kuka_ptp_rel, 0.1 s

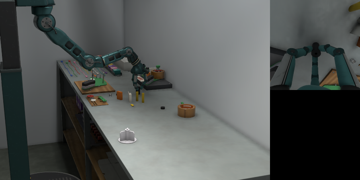R joints -8 39 66 -12 -67 -161, 648 58 845, 0 0 -100, -99 17 0, 22, tips 0 -17 152, 18 10 152, -17 10 152. Torso joints 652. Base. Camera -117 -2298 1526, 29 92 -27, 95 -30 0

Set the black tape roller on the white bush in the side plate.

GRIP(6.2)
